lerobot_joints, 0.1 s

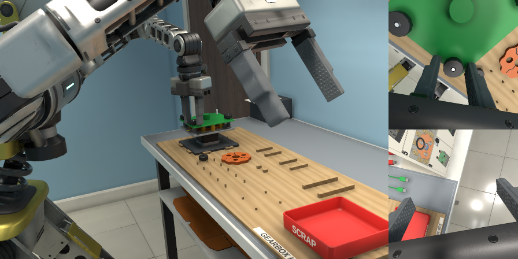R joints 126 70 -96 88 -110 102 -123, 470 -514 289, 37 -41 -83, -74 -67 0, 110. L joints 125 43 -121 114 111 -75 107, 396 175 105, 0 0 -100, 72 -69 -1, 34. Torso joints 303. Base. Camera 328 -906 378, 6 96 -27, 99 -9 -8
{"right_j1.pos": 125.7, "right_j2.pos": 70.2, "right_j3.pos": -96.1, "right_j4.pos": 87.8, "right_j5.pos": -109.9, "right_j6.pos": 101.7, "right_j7.pos": -123.3, "right_grip.pos": 100, "left_j1.pos": 125.1, "left_j2.pos": 42.5, "left_j3.pos": -121.5, "left_j4.pos": 113.5, "left_j5.pos": 111.4, "left_j6.pos": -75.4, "left_j7.pos": 107.2, "left_grip.pos": 31, "t1.pos": 302.7, "forward.pos": 0.0, "left.pos": 0.0, "turn_left.pos": 0.0}

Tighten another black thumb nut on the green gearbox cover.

{"right_j1.pos": 125.7, "right_j2.pos": 70.2, "right_j3.pos": -96.1, "right_j4.pos": 87.8, "right_j5.pos": -109.9, "right_j6.pos": 101.7, "right_j7.pos": -123.3, "right_grip.pos": 100, "left_j1.pos": 125.1, "left_j2.pos": 42.5, "left_j3.pos": -121.4, "left_j4.pos": 113.5, "left_j5.pos": 111.4, "left_j6.pos": -75.4, "left_j7.pos": 107.3, "left_grip.pos": 13, "t1.pos": 302.7, "forward.pos": 0.0, "left.pos": 0.0, "turn_left.pos": 0.0}
